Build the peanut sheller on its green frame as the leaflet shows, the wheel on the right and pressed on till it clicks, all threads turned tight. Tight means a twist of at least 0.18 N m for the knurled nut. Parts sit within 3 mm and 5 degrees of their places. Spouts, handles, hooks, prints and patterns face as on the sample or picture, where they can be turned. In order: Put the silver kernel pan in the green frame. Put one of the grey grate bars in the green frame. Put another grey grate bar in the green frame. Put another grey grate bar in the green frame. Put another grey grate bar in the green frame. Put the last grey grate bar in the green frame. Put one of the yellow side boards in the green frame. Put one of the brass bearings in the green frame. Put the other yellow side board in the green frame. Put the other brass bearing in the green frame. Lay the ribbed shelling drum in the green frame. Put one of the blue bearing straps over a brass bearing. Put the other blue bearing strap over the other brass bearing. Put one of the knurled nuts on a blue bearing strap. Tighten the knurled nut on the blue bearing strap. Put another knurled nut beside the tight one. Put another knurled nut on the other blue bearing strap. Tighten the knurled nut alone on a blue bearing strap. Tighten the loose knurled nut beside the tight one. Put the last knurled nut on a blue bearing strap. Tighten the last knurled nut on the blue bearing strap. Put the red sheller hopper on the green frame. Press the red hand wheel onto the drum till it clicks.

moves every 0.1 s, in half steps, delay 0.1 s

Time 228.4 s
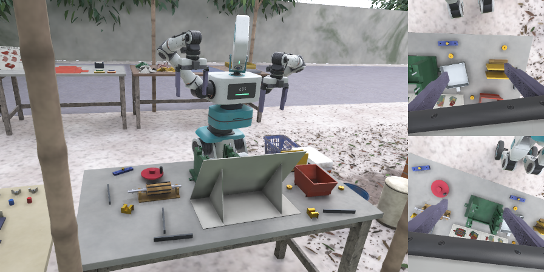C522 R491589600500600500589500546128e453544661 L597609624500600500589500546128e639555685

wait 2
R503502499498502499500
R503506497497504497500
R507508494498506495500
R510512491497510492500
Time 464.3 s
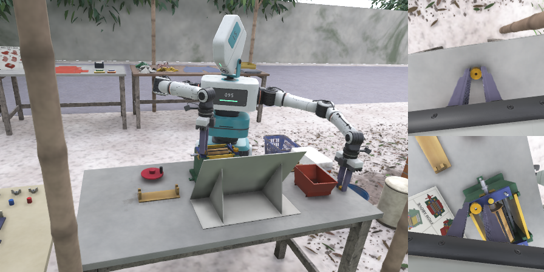C522 R509643558500600500519500598033e454581609 L680684558500600500530500405024e671605632

R500502500500394500500
R500502500500392500500
R500500500498392499500
R500500500500392500500
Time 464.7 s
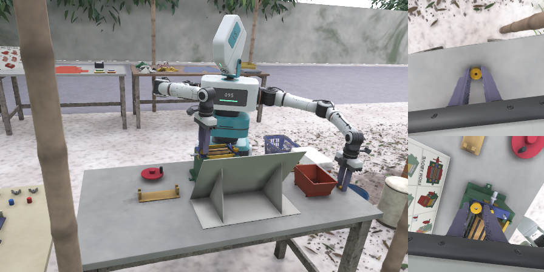C522 R509643558500600500442500582033e454583608 L680684558500600500530500405024e671605632

R500500500500392500500
R501500498500392500500
R498500499500392500500
R500500500500392500500
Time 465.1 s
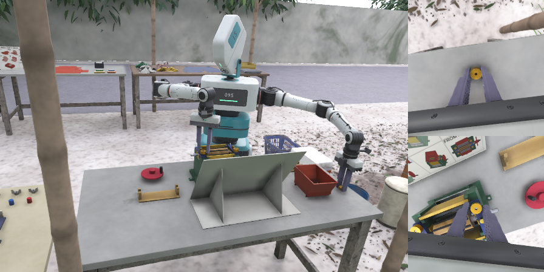C522 R509643558500600500401500512033e454585608 L680684558500600500530500405024e671605632

R500500500500392500500
R500500500500390500500
R500500500500392500500
R500500500500392500500
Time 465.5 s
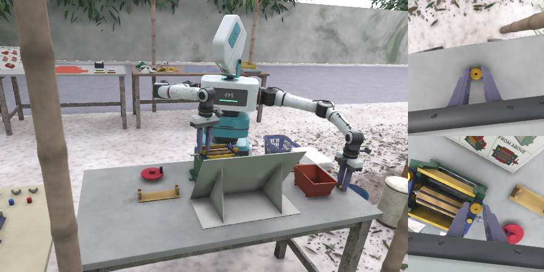C522 R509643558500600500424500434033e454587607 L680684558500600500530500405024e671605632

R500500500500392500500e500500500
R500500500500392500500
R500500500500392500500
R500500500500392500500
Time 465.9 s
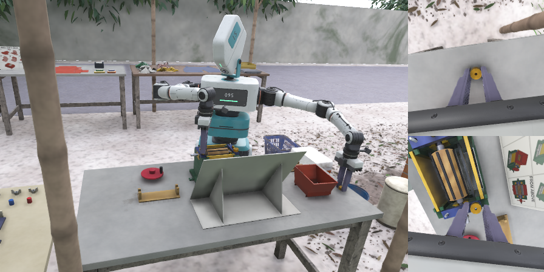C522 R509643558500600500498500400033e454588607 L680684558500600500530500405024e671606632

R500500500500392500500
R500500500500392500500
R500500500500392500500
R500500500500392500500
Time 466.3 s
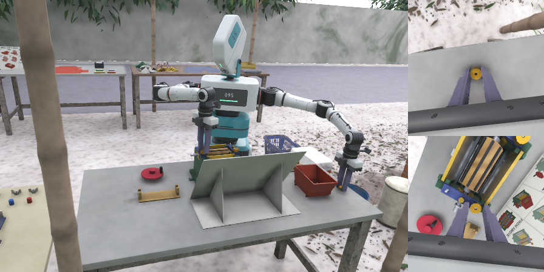C522 R509643558500600500572500431033e454590607 L680684558500600500530500405024e671606632

R500500500499392502500
R500500500499392502500
R500500500502392501500
R500502500502396501500
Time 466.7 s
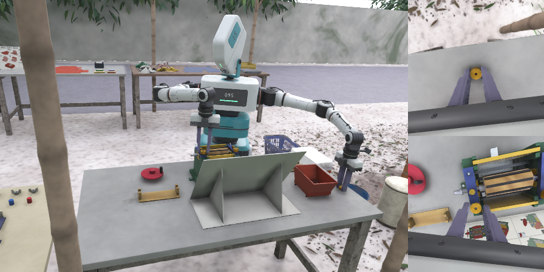C522 R509643558500600500600500507033e454591607 L680684558500600500530500405024e671606632

R500510500500416500500
R500516500500442500468
R500512500500472500500
hold
